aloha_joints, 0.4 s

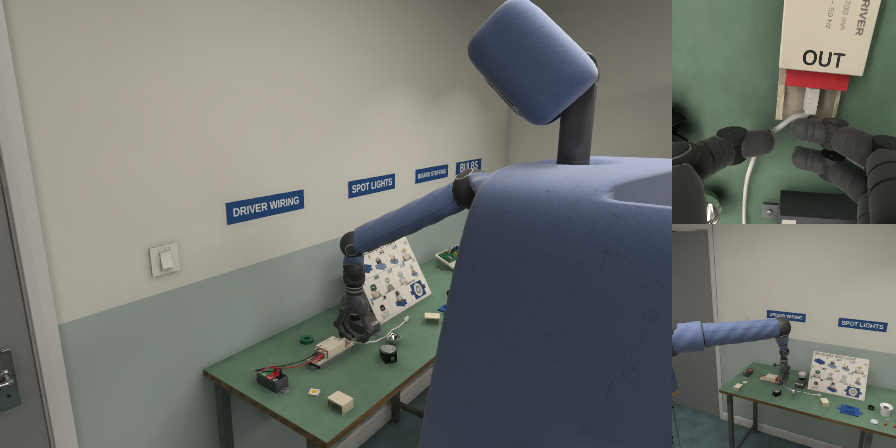R joints 93 33 -124 72 -60 11 119, 909 -351 829, 1 0 -100, 98 22 1, 14, tips 0 -20 158, 15 15 158, -15 19 160. Torso joints 779. Base. Camera -215 597 1584, 77 -60 -22, -62 -79 -2
[1.627, 0.576, -2.158, 1.256, -1.045, 0.198, 2.071, 0.09, 0.000, -0.020, 0.158, 0.015, 0.015, 0.158, -0.015, 0.019, 0.160, 0.779, 0.000, 0.000, 0.000]

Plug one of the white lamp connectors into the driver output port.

[1.630, 0.571, -2.154, 1.262, -1.048, 0.197, 2.077, 0.13, 0.000, -0.019, 0.158, 0.015, 0.025, 0.163, -0.015, 0.019, 0.160, 0.779, 0.000, 0.000, 0.000]
